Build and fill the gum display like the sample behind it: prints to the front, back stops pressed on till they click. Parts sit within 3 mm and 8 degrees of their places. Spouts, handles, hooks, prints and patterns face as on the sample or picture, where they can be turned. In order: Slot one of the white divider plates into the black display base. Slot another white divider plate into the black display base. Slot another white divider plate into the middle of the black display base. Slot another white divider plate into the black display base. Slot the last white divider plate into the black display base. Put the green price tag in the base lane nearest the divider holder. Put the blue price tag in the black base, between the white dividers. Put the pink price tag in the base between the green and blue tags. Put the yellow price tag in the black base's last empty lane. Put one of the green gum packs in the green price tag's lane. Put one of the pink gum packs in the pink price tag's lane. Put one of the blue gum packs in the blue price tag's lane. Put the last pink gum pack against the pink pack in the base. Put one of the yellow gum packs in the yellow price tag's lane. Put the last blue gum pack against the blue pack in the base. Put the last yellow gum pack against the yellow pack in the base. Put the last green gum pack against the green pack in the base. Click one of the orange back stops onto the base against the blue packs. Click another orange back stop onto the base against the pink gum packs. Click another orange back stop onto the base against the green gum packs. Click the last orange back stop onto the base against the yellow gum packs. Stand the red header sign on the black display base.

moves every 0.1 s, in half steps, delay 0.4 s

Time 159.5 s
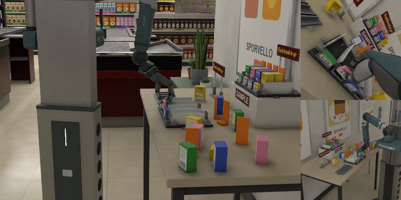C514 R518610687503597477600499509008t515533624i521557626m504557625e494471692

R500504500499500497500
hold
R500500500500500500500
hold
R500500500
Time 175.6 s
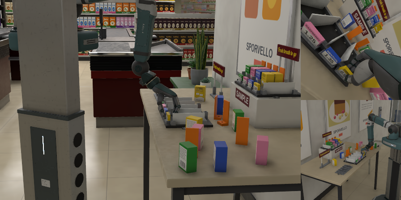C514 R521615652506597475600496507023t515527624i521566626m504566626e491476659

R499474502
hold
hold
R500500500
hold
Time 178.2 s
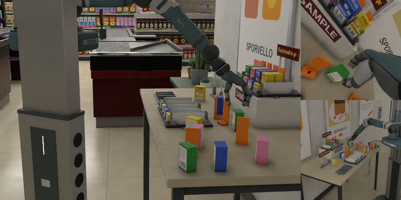C514 R593599634501598480600499501046t515516624i521577626m504577626e495495658

hold
hold
hold
hold
R498506499501502498500
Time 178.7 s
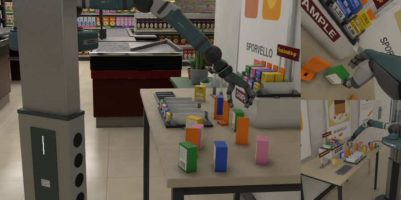C514 R594599634502598480600499501046t515516624i521577626m504577626e495495658

R497514498503504499500
R496522499
R497526501
R498528499
R500524500
R500514500
hold
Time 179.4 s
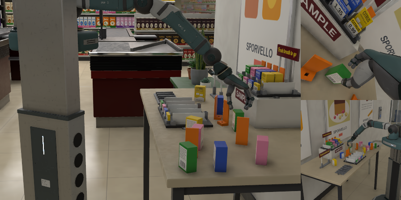C514 R593603634501598481600498500046t515516624i521577626m504577626e495499658

hold
Rt500506500i500494499m500494499
hold
Rt500506500i500494500
Rt500504500i500496500m500496500
Rt500504500i500496500m500496500
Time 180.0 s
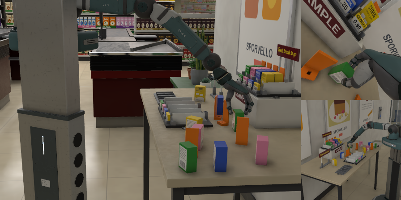C514 R593607634502598481600498500044t515517624i521576626m505577626e495502658

Rt500499500i500501500m500496500
Rt500502500i500498500m500501500
Rt501507498i499496499m500500499
Rt501509498i499494499
Rt501509498m500497499
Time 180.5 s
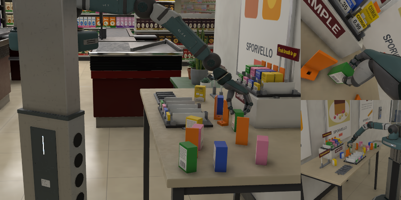C514 R593607634502598481600498500033t515522625i521570625m505570625e495502658

R500496500
R500476500
R500450500t500507499i500494499
R500418500
R497398501502502501500
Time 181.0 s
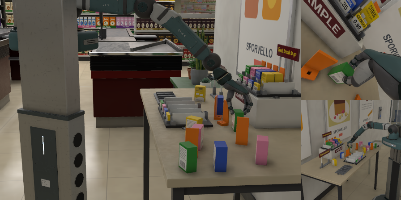C514 R593607634501598481600498500032t515523624i521570625m505571625e495501658

R493394500509512504500
R487406498519524508500
R477434499532540514500
R468462501541554518500
R464480500542564520500
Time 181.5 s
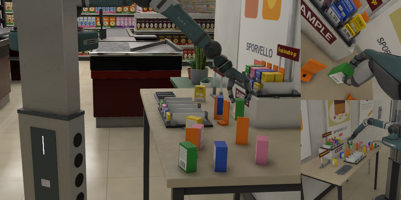C514 R593586634500599484600499496032t515523624i521569625m504570625e493483658

R463484497539566521500
R461490498536568522500
R461492501533570522500
R460494502529572524500
R460496502527572525500
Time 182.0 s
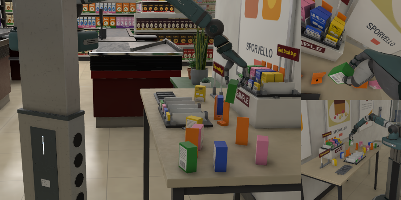C514 R584575636486597521585522453032t515523624i521569625m504570625e490475656

R457498503523574527500
R456498504520574528500
R456500504514574529500
R457500507511572531500
R457502507507572533500
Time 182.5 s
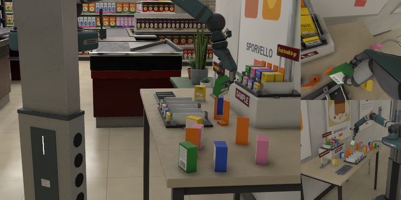C514 R573574638492584554533553422032t515523624i521569625m504570625e489474654

R456502509504574534500
R456504512498572535500
R456504512494570537500
R458506513489570538500
R460506514485568541500
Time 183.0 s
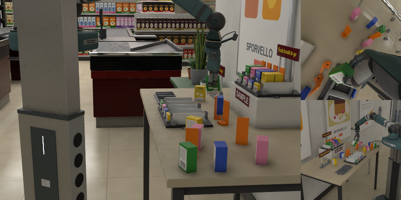C514 R563574639510579560463559428032t515523624i521569625m504570625e489474654

R458510516481566540500
R460512514477564542500
R461520515472560542500
R467528514471554541500
R477538509478536529500
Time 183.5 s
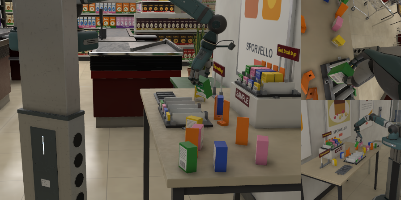C514 R551576642514590542411530465032t515523624i521569625m504570625e491479656

R488540504488518514500
R494526501497506505500
hold
hold
R500500500
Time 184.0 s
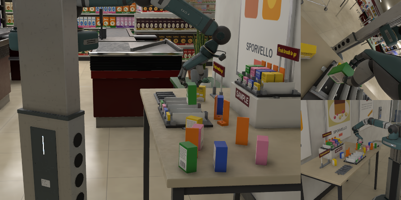C514 R544584644499598519400499501032t515523624i521569625m504570625e495493657

B501500500
B508500503
B521500507
B536500512
B549501517
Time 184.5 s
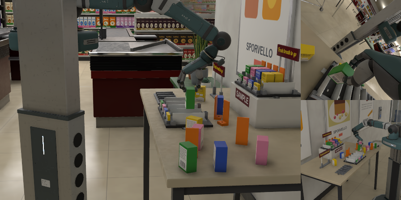C514 R543585644498598519400498501032t515523624i521569625m504570625e495495657

B556501520
B559501520
B558501518
B552501517
B541501514
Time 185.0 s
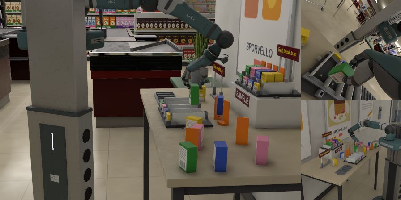C514 R552585669498598519400498496032t515523624i521569625m504570625e503495680

B527500509
B512500503
hold
hold
hold
